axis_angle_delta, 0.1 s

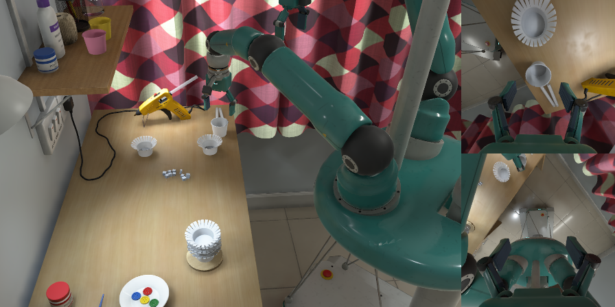R 425 -29 1139, 0 0 -100, 0 -100 0, 96. L 631 45 848, 0 0 -100, 95 30 0, 78. Camera -213 964 1609, 52 -60 -60, -76 -65 0

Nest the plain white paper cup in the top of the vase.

right position: 0.0 0.0 0.0
left position: 0.0 0.1 -0.9
